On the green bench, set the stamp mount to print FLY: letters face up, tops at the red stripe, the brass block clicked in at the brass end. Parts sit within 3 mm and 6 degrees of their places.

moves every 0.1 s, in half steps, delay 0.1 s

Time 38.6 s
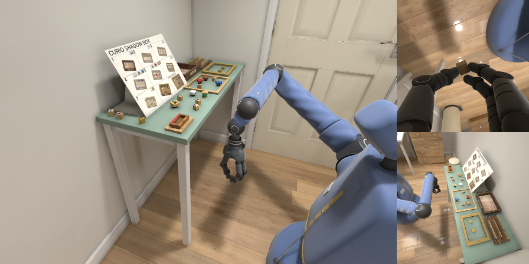C534 R543686433500598483573488433012t500481676i515520678m485512676e606593536

R497492496t500502500i500493498m500503502e508486497
R500496498
Rt500503499
Rm500501500
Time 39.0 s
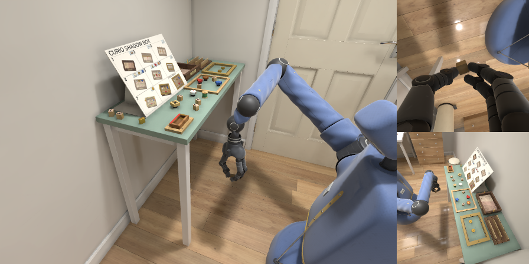C534 R542683432501598482576488437015t500479677i515519678m485514677e608587534

Rm500501500
Ri500495499
hold
Ri500494498
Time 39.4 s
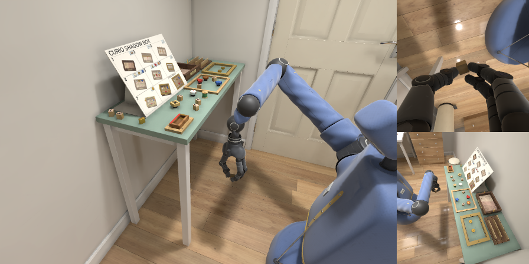C534 R542683432500598482576488437015t500479677i515520678m485515677e608587534

hold
R500500498
hold
hold
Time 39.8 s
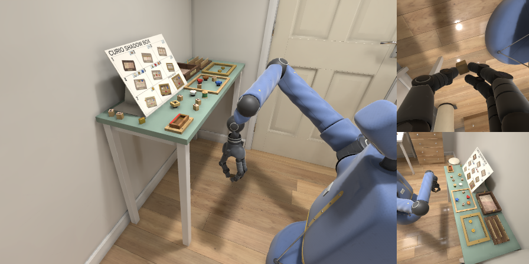C534 R542684432500598482576488437015t500479677i515519678m485515677e608587534

hold
R500496498
R500492498e500498502
R502486498e501490504
R502478498e501484504
R500472498e501478504
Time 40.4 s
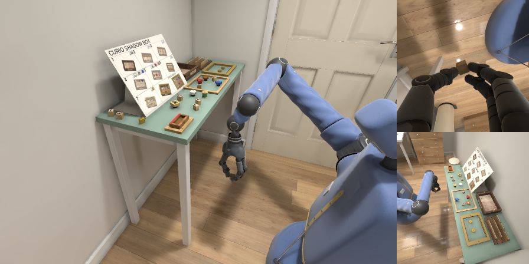C534 R542682432500598482576488437015t500479677i515519678m485515677e608586534

R500468498e500472502
R500462498e502466502
R502454500e505464503
R502448500e505460503
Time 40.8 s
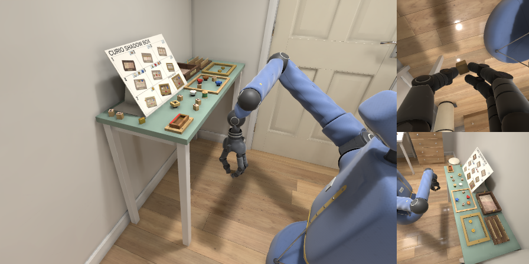C534 R542674432500598482576488437015t500479677i515519678m485515677e608577534

R500452498e502460502
R500460498e500464502
R500460498e500466502
R500460498e501466504
